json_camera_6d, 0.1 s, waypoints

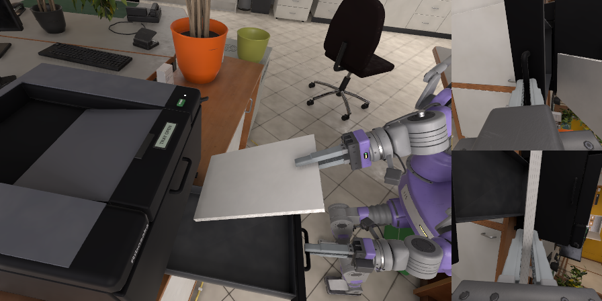R 175 33 529, -90 29 32, -43 -67 -60, 12. L 214 252 584, -96 4 26, -22 -70 -68, 10. Camera 620, 8 -68 -73
{"right": {"position": [0.175, 0.033, 0.529], "rotation": [-0.045, 0.682, -0.730, -0.432, -0.672, -0.602], "gripper": 0.012}, "left": {"position": [0.214, 0.252, 0.584], "rotation": [-0.154, 0.715, -0.682, -0.217, -0.698, -0.683], "gripper": 0.010}}

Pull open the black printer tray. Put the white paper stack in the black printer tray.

{"right": {"position": [0.164, 0.084, 0.494], "rotation": [0.014, 0.684, -0.729, -0.368, -0.674, -0.640], "gripper": 0.000}, "left": {"position": [0.212, 0.251, 0.585], "rotation": [-0.160, 0.712, -0.683, -0.227, -0.700, -0.677], "gripper": 0.000}}
